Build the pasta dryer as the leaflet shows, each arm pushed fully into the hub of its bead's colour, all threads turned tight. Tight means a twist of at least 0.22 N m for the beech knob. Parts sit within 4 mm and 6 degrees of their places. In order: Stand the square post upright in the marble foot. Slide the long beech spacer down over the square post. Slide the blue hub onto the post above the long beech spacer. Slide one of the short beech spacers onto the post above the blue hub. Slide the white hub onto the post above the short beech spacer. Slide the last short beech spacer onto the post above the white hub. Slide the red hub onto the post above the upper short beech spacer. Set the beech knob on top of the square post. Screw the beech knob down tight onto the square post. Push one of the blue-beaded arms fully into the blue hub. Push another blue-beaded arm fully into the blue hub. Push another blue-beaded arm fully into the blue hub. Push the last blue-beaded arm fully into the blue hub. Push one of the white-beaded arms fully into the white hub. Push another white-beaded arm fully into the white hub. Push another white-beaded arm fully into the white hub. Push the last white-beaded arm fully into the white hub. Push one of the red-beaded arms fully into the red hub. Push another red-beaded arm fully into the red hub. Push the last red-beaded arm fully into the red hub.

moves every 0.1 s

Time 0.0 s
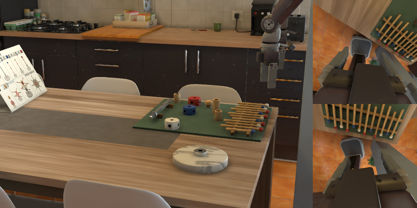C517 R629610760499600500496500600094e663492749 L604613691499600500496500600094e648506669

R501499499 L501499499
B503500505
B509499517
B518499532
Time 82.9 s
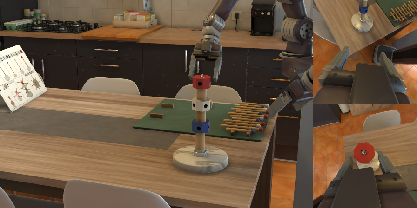C517 R539597656478574437406500533077e595503707 L592605586465574557585500552094e646518592

R514500549500505500500 L506506535494500496500
R512514551500509500500 L505504526496500497500
R509526548500511500500 L504503518497500498500
R505520530501508500500 L501501508
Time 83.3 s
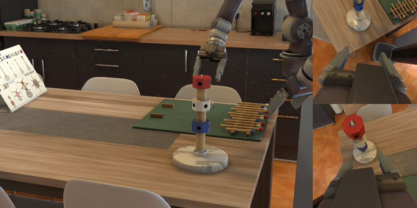C517 R543604676470574439410500544077e598502716 L594607596467579552585500553094e646513600

R502508511e496502503
Re493497499 L501499500e500503502
Le501503501
R502500501500500500481
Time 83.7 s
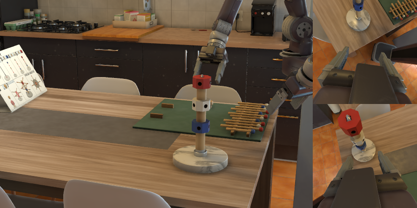C517 R543605677469574441411499545071e596502716 L594607596468579553585500552094e646513600

R504509516501505500500
R507523537503512500500
R509532551505516499500
R510534555507517499500
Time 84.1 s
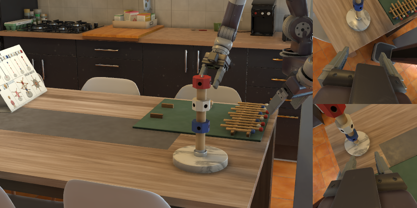C517 R546615693460577450420497560058e595505721 L594607596468579552585500552094e646513600

R510533555509517498500
R510533556511518497500
R510532558512518497500
R510531559513518496500
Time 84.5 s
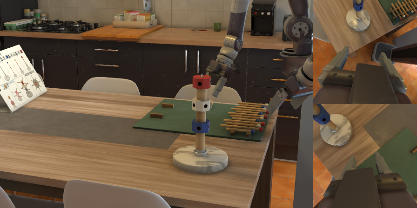C517 R550629717454584473437490577058e594513729 L594607596468579553585500552094e646513600

R510528560514519494500
R510526562514519492500
R509524562512517491500
R509523563511517491500
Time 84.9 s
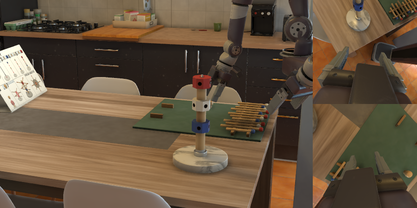C517 R554641742460592499457482588058e595520736 L594607596468579552585500552094e646513600

R508520562509516490500
R507517563507515489500
R505514563503513489500
R505513563500512490500
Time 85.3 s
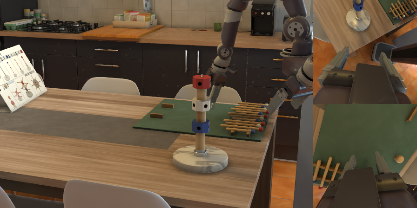C517 R557649768476596511472482594058e592527747 L594607596467579553585500552094e646513600

R505512564499511490500
R505510564497511491500e490514545
R506509563496510492500
R505507563494510493500
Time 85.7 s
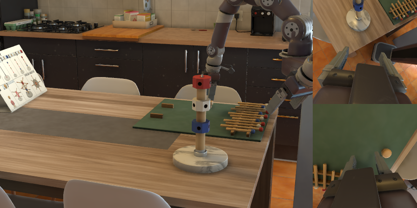C517 R560654794490599508485491598058e587533767 L593607597468579552585500552094e646513601

R508506557494509493500
R507506548495508494500
R506504536497506496500
R505502526499504497500
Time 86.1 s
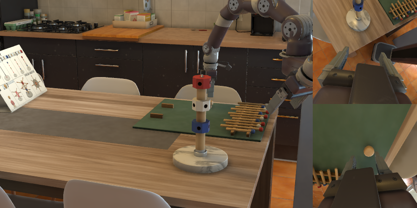C517 R562657812498600501495499600058e591543778 L593607597468579552585500552094e646513600

R503500514500502499500e504512504 Le500499500
hold
R501499501
hold
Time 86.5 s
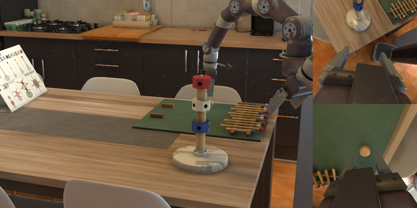C517 R563657815499600501496499600058e592546780 L594607596468579552585500552094e646513600

hold
hold
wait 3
R501499499
R501499498
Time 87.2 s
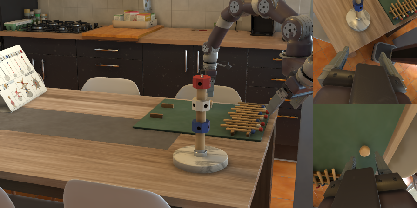C517 R563657815499600501496499600058e592546780 L594607597468579552585500552094e646513600

hold
hold
R501509499
R501519499
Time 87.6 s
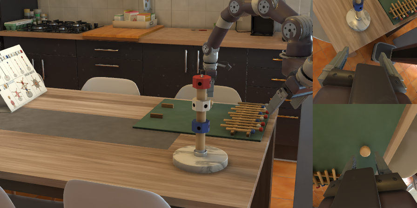C517 R563658814499600501496499600058e592547780 L594607596468579552585500552094e646513600

R501523500
R501522500
R501519500
R502515499500500500460
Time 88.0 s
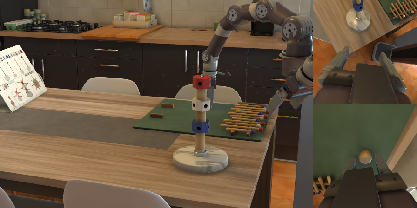C517 R563668814499600500496500600058e591556781 L594607597468579552585500552094e646513600

R501507499500500500460
R501501500500500500460
R501500500500500500490
R501498500500500500490
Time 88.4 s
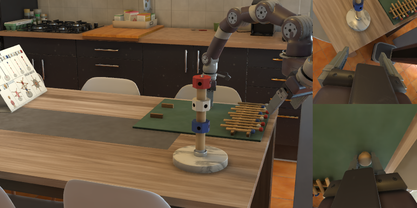C517 R563670814499600500496500600038e591558781 L594607596468579552585500552094e646513600

R501488499501500500490
R500475497501498500500
R500468486499491500500
R499468473498482499500
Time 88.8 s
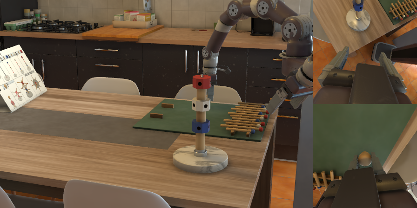C517 R562661811499600500487500599038e591550779 L594607597468579552585500552094e646513600

R497473462498475498500
R497478455498470498500
R497480452498468498500
R497479451498468498500
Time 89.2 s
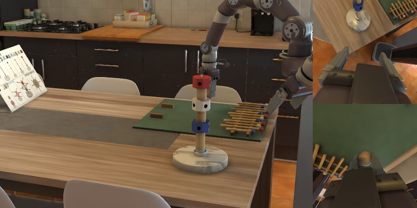C517 R560651792502600499446502584038e588537769 L593607597468579552585500552094e646513600

R498479451497468498500
R499479450497467499500
R499478450497467499500
R499479449498467499500
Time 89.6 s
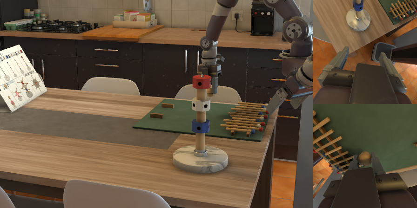C517 R559643771505600499414505550038e586526756 L594607597468579552585500552094e646513600

R499479450498468499500
R500479450498468499500
R501478451497467499500
R501478451497468499500
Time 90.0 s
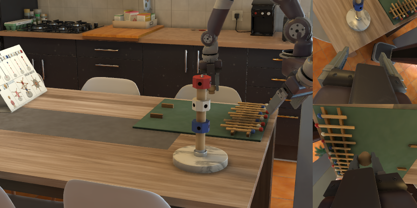C517 R558634750506600500400506505038e586517741 L594607596468579552585500552094e646513600

R501478451498468500500
R501479451498468500500
R502479451497467500500
R502478450497467500500
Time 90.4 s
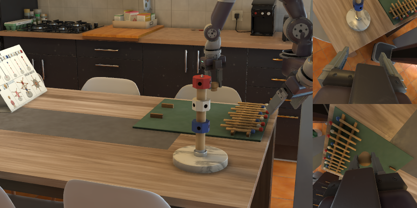C517 R558625729506600501409506458038e590509727 L594607596468579552585500552094e646513600

R502478451498468500500
R503478451498468500500
R503478451497468500500
R504478451497467500500
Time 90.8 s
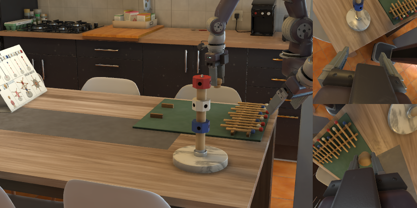C517 R558616708505600502438504422038e596503716 L594607596468579552585500552094e646513600

R504477451498467501500
R504477451498468501500
R505478452497468501500
R505479453497469501500
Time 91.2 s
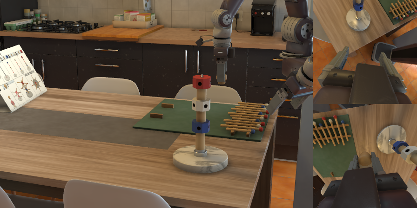C517 R560607688502600502480502402038e602500707 L594607596468579552585500552094e646513600

R505480458498472501500
R505483463498475501500
R504486470498479501500
R503488476498483501500
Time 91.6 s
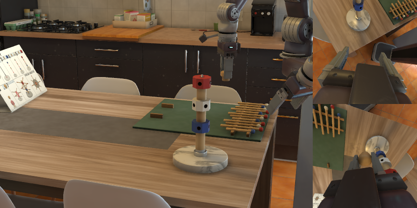C517 R561600673500600500514500401038e606498702 L594607596468579552585500552094e646513600

R502491483499488500500
R502494489499492500500
R501497495
R501498499500498500500
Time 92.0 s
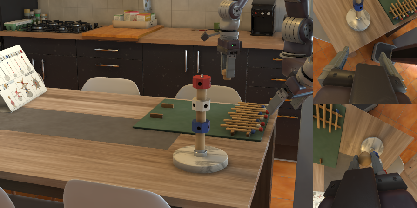C517 R562599668499600499524499403038e607498700 L594607596468579552585500552094e646513600

hold
R501499501500500500500
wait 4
R501500502
hold
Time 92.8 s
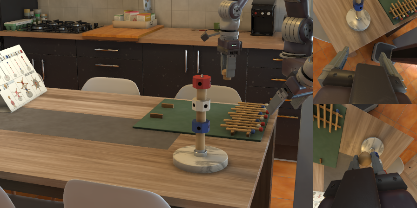C517 R562599669500600499525500403038e607498700 L594607596468579552585500552094e646513600

hold
hold
R500497501e499497499 L501497501e499499499
R500491501e499491499 L501491501e499492499
R501483501e500484500 L500482500e500485500
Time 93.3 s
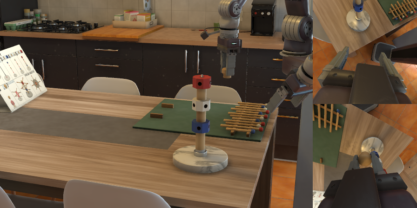C517 R562596669500600499525500403038e607496700 L594605596468579553585500552094e646511600

R501476501e502480501 L501476500e501481501
R501476501e501481501 L501477501e500480501
R501480501e500482500 L501480502e499482500
R500483500e499483499 L500482501e499484499
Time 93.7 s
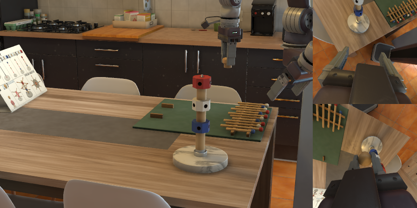C517 R562587669500600499525500403038e608488700 L594596596468579552585500552094e647503601

R500483500e499483499 L500482501e499484499
R501482501e500482500 L501482501e499483499
R501483501e499482500 L501483501e499484499
R501488501e497486498 L501489501e497488497
